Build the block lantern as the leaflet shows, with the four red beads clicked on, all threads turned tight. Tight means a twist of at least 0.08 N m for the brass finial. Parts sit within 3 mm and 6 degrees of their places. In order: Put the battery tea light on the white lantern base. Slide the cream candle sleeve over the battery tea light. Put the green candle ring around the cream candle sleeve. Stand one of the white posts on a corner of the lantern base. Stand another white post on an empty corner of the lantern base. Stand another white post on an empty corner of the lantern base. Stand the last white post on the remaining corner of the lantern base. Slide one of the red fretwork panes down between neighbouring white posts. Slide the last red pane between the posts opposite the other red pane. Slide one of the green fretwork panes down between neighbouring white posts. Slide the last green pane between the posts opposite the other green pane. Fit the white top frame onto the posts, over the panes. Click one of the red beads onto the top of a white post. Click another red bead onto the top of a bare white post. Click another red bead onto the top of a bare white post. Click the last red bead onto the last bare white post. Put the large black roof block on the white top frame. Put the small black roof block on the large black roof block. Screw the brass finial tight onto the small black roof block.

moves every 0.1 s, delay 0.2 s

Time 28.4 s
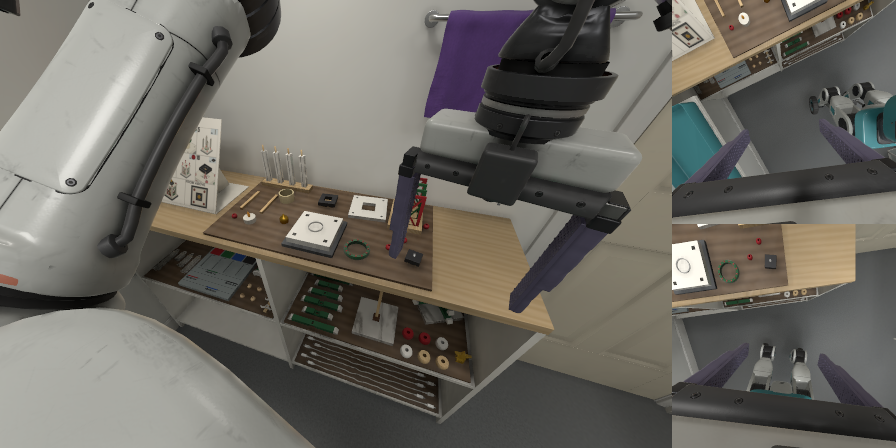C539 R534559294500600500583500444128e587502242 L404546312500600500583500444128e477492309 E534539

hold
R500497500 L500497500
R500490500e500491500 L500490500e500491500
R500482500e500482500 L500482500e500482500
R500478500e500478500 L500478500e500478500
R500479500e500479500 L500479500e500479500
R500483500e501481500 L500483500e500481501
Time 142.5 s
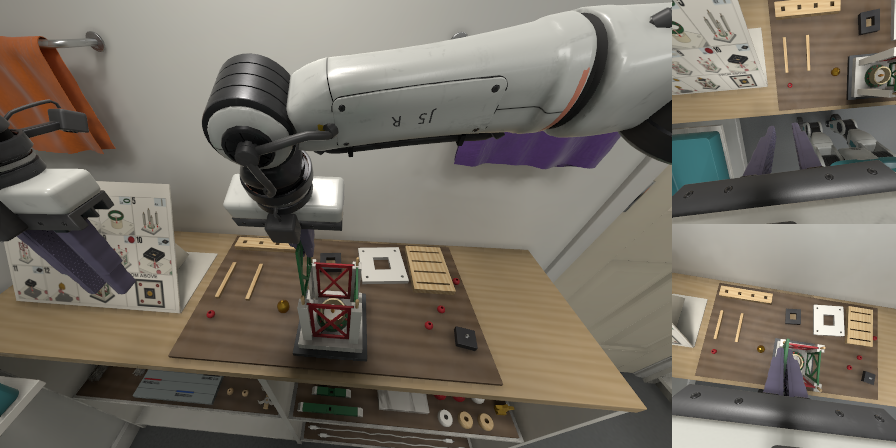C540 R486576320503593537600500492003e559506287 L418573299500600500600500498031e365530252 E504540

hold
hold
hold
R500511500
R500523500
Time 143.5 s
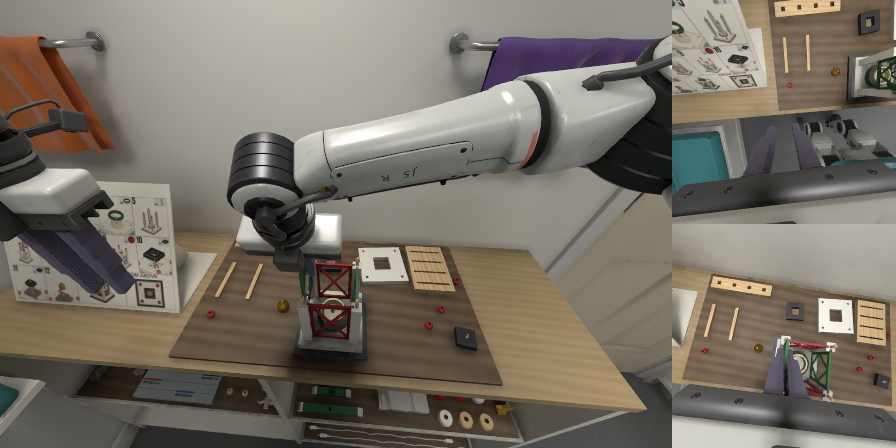C540 R486591320503593537600500492003e557512289 L419573299500600500600500498031e365530252 E504540

R500528500
R500521500
R500514499
R500507500
hold
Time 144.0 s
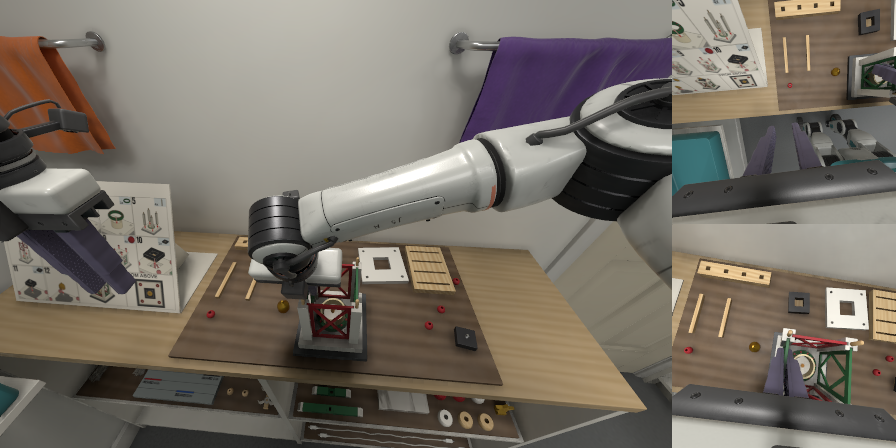C540 R486606320503593537600500492003e556520292 L419573299500600500600500498031e365530252 E504540

hold
hold
R501501500500500500511
hold
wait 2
R500500501
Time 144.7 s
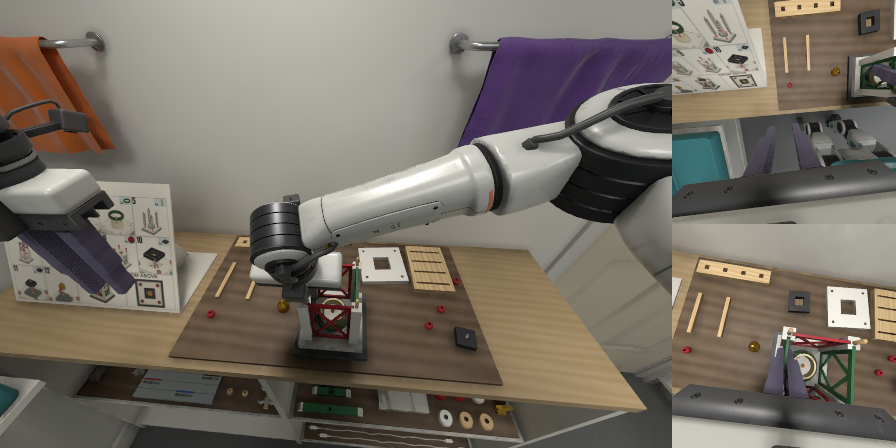C540 R486607319503593538600500492003e555521292 L419573299500600500600500498031e365530252 E504540

hold
R500493500
R500481500
R500469500
R499462500
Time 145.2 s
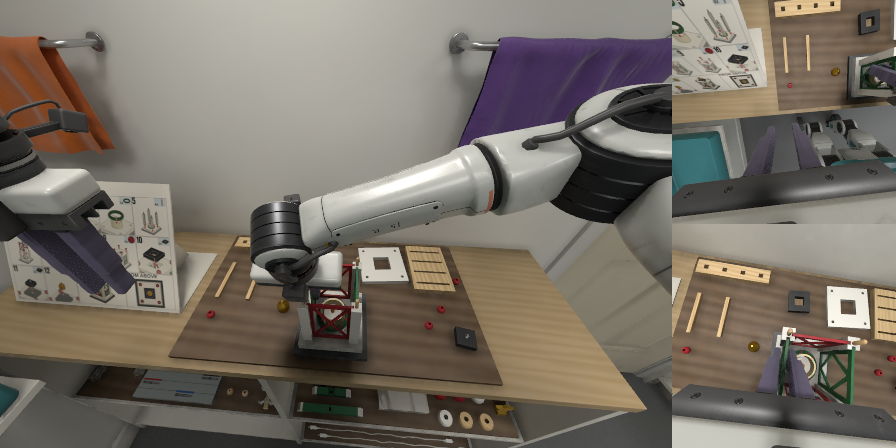C540 R486606320503593537600500492014e556520292 L418573299500600500600500498031e365530252 E504540

R503460503499500500500
R508462508496500500500
R517472518494499500500
R528487530493498501500
R535501538492498501538
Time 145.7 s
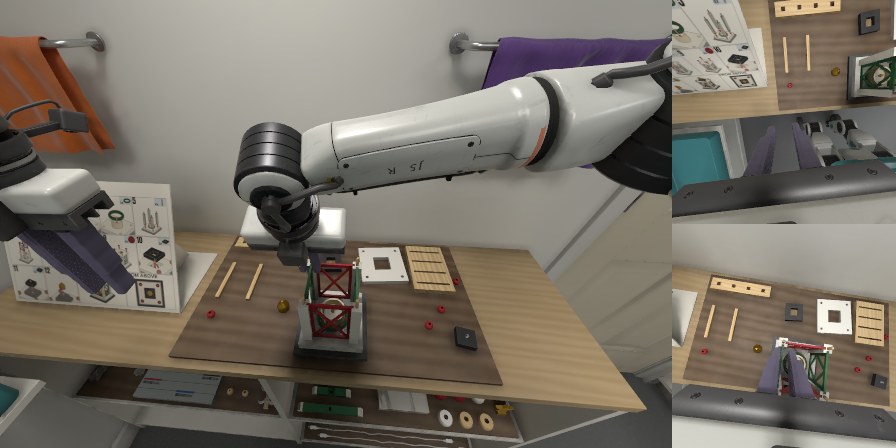C540 R488586321503594535600500492014e560512289 L419573299500600500600500498031e365530252 E504540

R538510540492498500500
R535521537491498500500
R530534531491498500500
R526544526492497500500
R522550522493497500500
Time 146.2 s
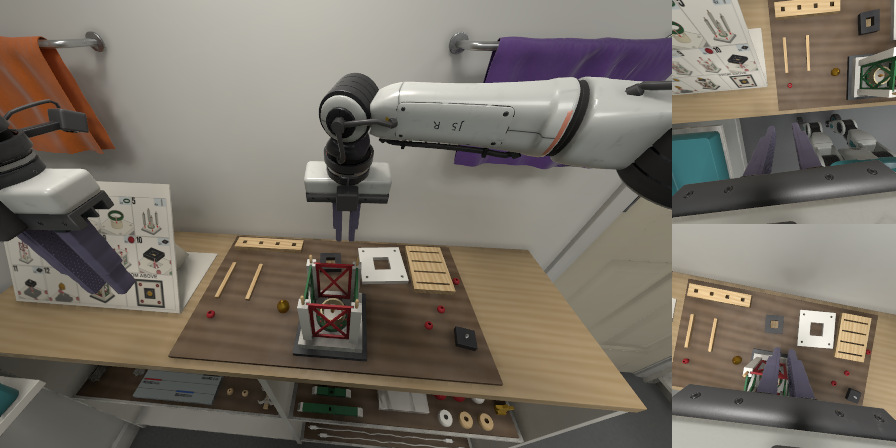C540 R506587340501598520600500496015e571519290 L418573299500600500600500498031e365530252 E504540

R518551519493498499500
R516548517494498499500
R513540514495498500500
R510529510496499500500
R505517506
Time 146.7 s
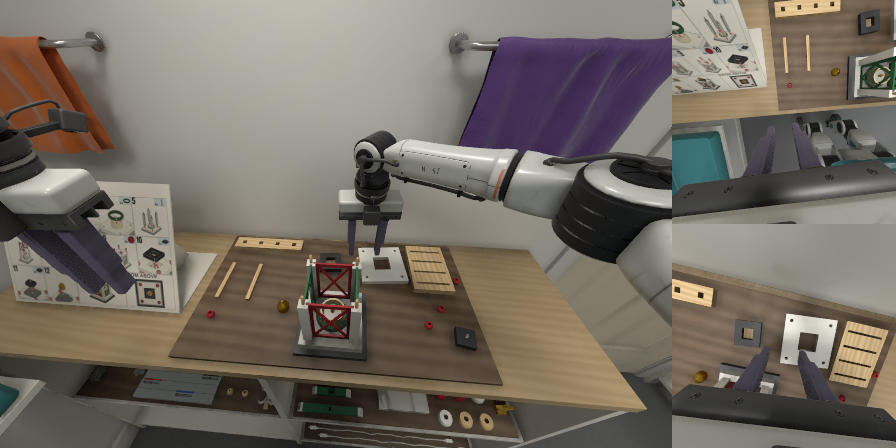C540 R518614352500600504600500500052e568537294 L419573299500600500600500498031e365530252 E504540

R502506503
hold
hold
R500500500500500500500
hold
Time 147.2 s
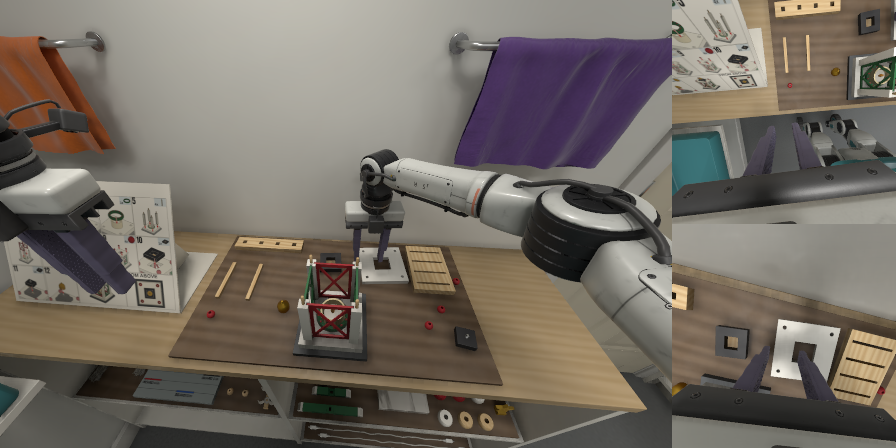C540 R521622355500600500600500501052e563543294 L419573299500600500600500498031e365530252 E504540

hold
R499508500
R499516501
R500517501
R500513500
R500508500
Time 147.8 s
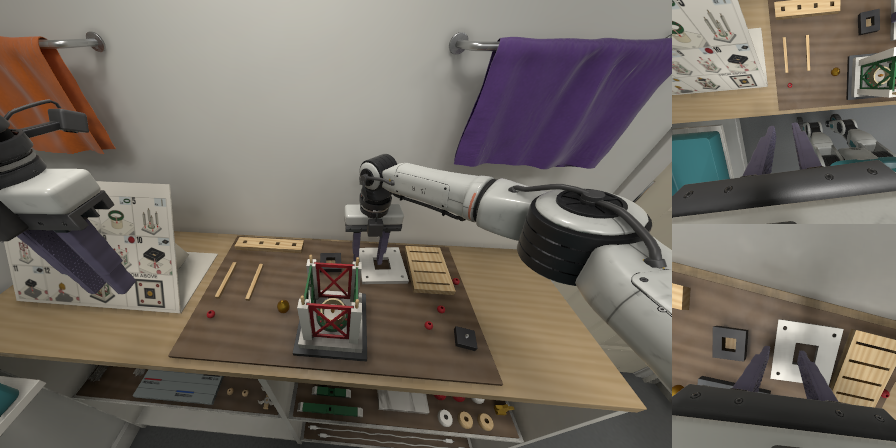C540 R521626355500600500600500501052e562545294 L419573299500600500600500498031e365530252 E504540

hold
hold
R500500500500500500476
hold
hold
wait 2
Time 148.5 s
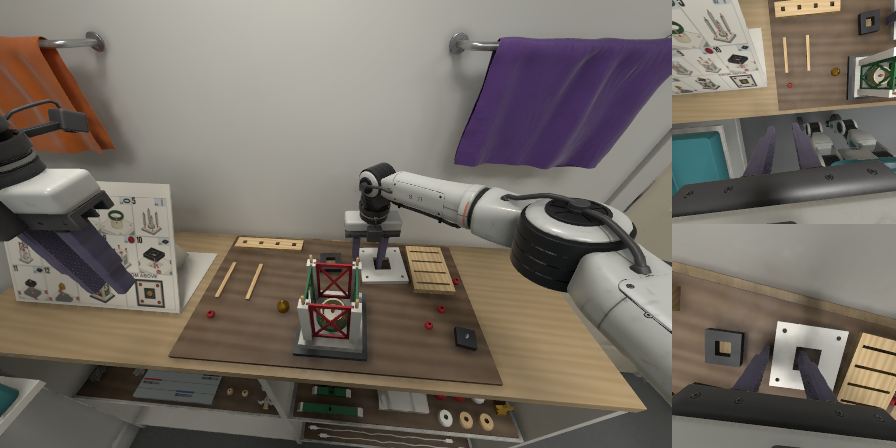C540 R521629355500600500600500501052e562547294 L419573299500600500600500498031e365530252 E504540

hold
hold
hold
R500489500
R498477499
R493467496
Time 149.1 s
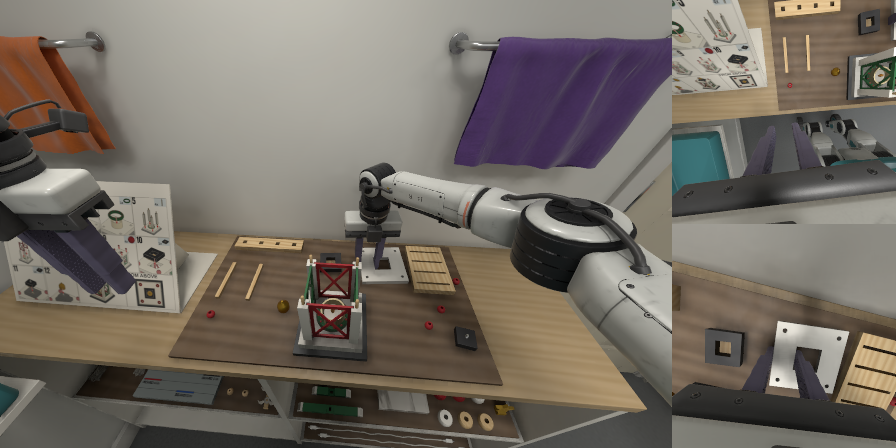C540 R521629355500600500600500501037e562547294 L419573299500600500600500498031e365530252 E504540

R486461491500501500500
R480455488
R476451487499502500500e491472499
R475450486499502500500e487469498
R474450485500502500500e487472497
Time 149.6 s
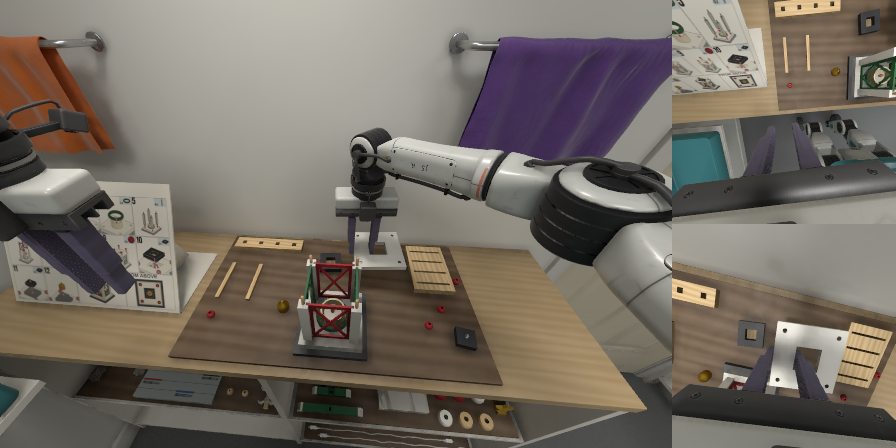C540 R514608351500600501600500500037e563536294 L418573299500600500600500498031e365530252 E504540

R474450484500502500500e485475496
R474452481499502500500e483475495
R474461473
R473472462500502500500
R476488454500502500500
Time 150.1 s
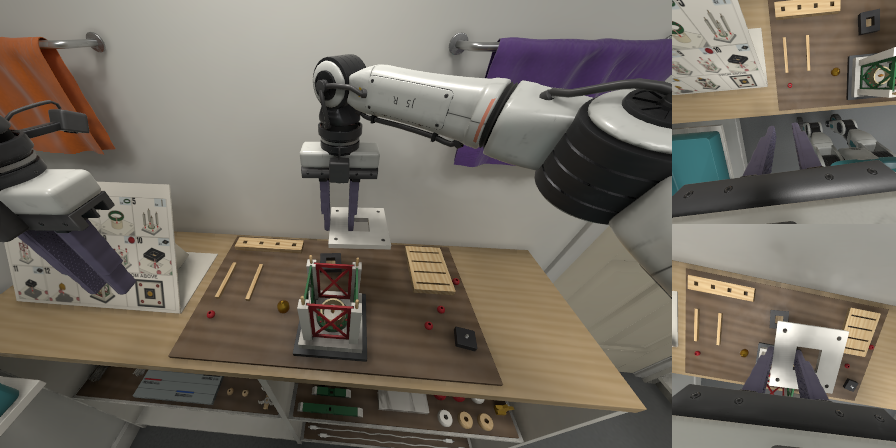C540 R499581342500600500600500496037e556521292 L419574299500600500600500498031e365531252 E504540

R480501451500502500500
R485510457499502500500
R489514467
R494518481
R498519493
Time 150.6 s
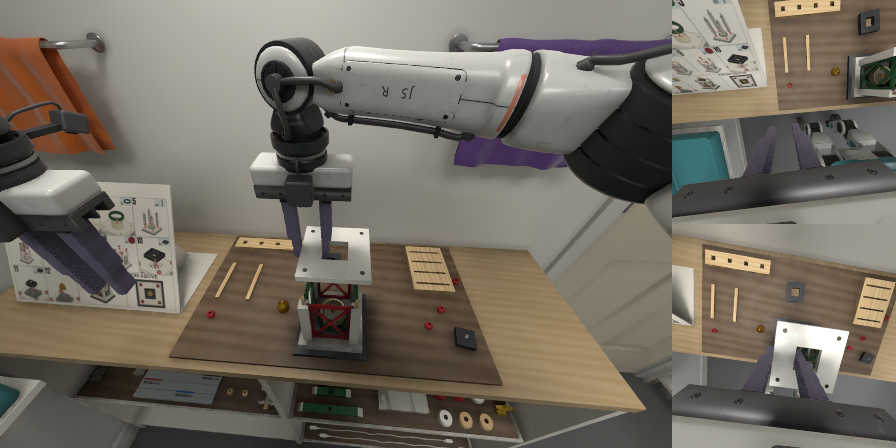C540 R488579318501600501600499492037e557515290 L419574299500600500600500498031e365531252 E504540

R500512499
R500504500
hold
hold
R501502500
R501504500
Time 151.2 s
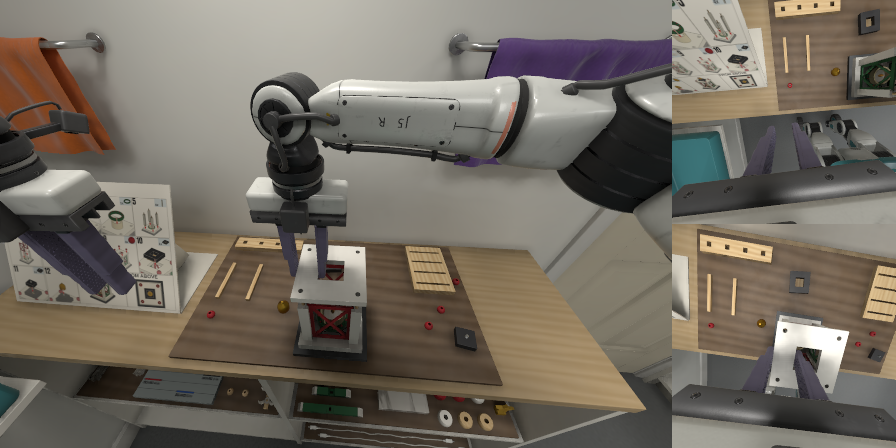C540 R487585315500600500600500492037e558518291 L419574299500600500600500498031e365531252 E504540

R500506500
R500507500
hold
R500501500
hold
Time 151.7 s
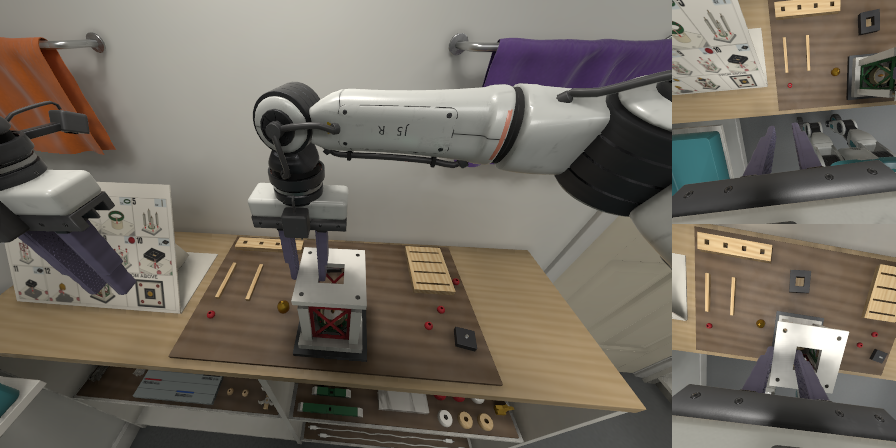C540 R487588315500600500600500492037e558519291 L419574299500600500600500498031e365531252 E504540

hold
R500504500
R500509500
R500510500
R500508500
R500505500
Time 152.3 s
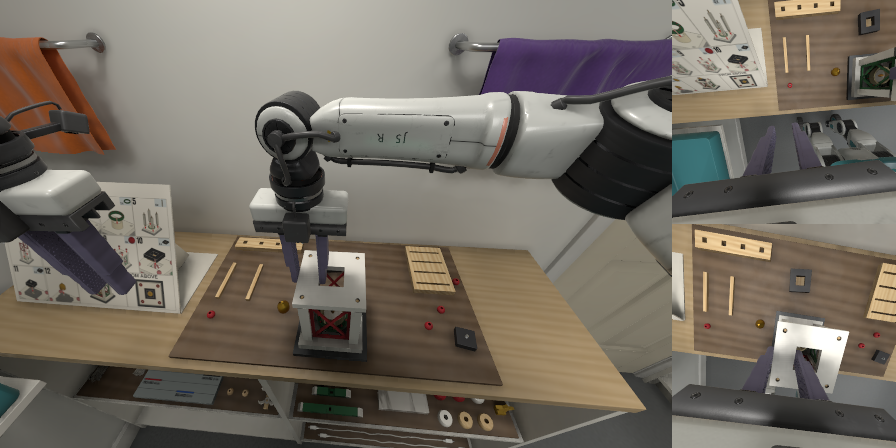C540 R487590315500600500600500492037e558520292 L419574299500600500600500498031e365531252 E504540

hold
hold
R501501500500501500511
hold
R500501500500500500500
hold
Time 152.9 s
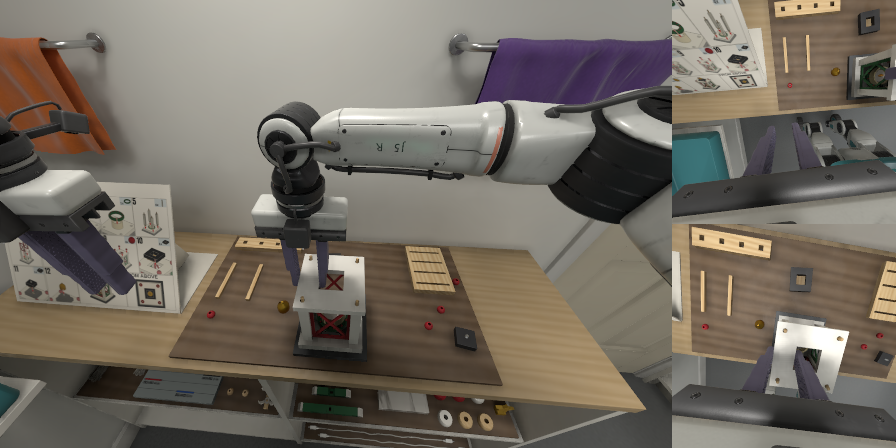C540 R487592315500600500600500492037e559521292 L419574299500600500600500498031e365531252 E504540

R500494500 L501507503
R502482499 L504519508500501500500
R511478497 L507534514
R524483492e525487495 L509547520500502500500
R538488488e538488493 L510554523501502500503e506506514
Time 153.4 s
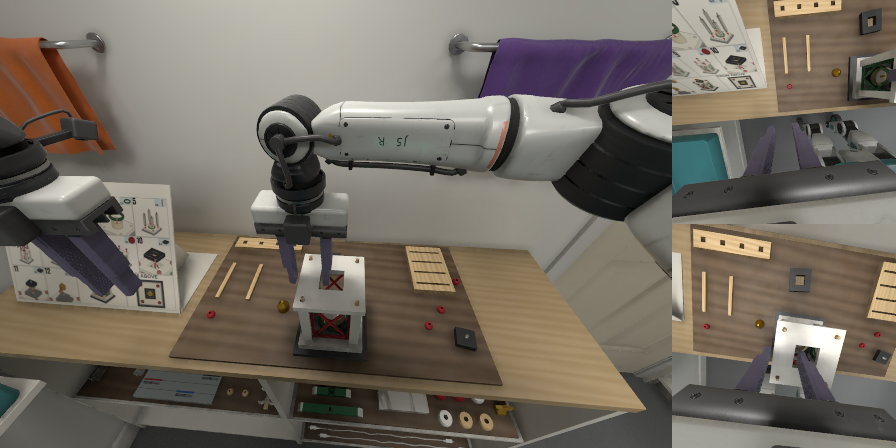C540 R487589315500600500600500492048e559520292 L419578301500600500600500497031e365531253 E504540

R549491485 L511556524501502500500e507507518
R554492482 L511555523501502500500e509509521
R556493481 L510554522501502500500e511509522
R556493482 L508545519
R556493482 L506532514501501500500
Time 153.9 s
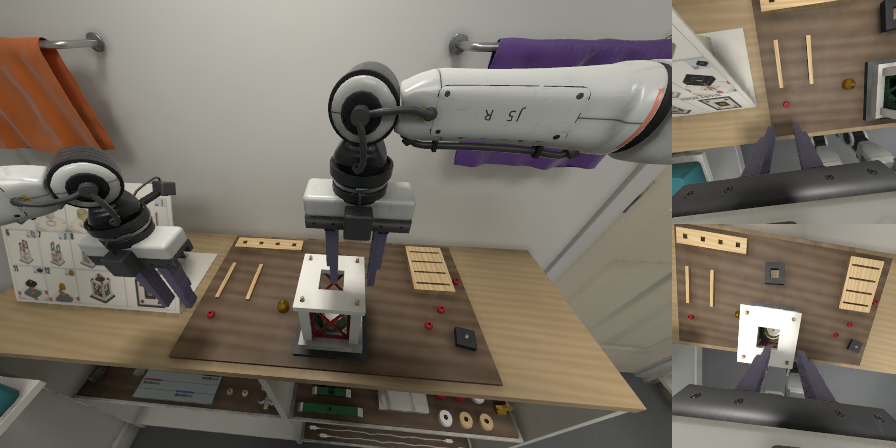C540 R509582308500600501600501492048e581514286 L425606312500600499600500493034e369535263 E504540

R556493481 L504519509
R556493481e547505464
R557492482e544505459 L500501501
R557492482
R555493482
